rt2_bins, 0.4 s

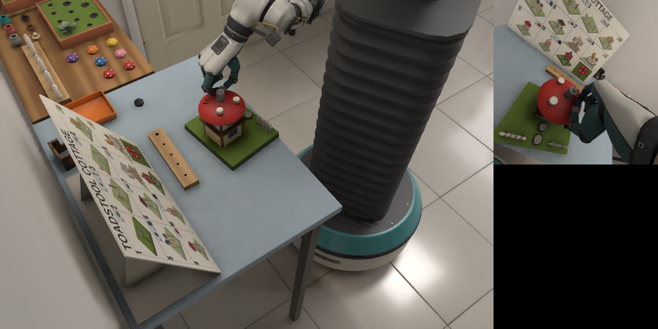R 381 -322 932, 1 0 -100, 87 -49 1, 3, tips 17 33 107, 19 59 108, 7 45 63, -10 43 56, -22 41 51. Base. Camera 1043 107 1684, -52 -29 -80, -46 89 -2

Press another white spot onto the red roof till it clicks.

0 128 128 128 128 129 128 222 126 108 137 125 148 137 128 128 129 128 128 129 128 128 128 128 128 128
